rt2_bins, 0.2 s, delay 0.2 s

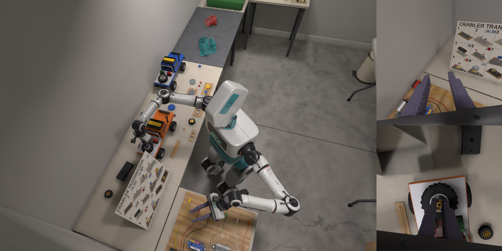R 540 -296 967, 1 0 -100, 40 -92 0, 12. L 517 326 1123, 81 -26 -53, -31 -95 0, 40. Base. Camera 610 601 2441, -23 -50 -84, -86 51 -7

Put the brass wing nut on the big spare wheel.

0 128 128 128 128 128 55 252 128 128 128 128 128 128 176 128 128 128
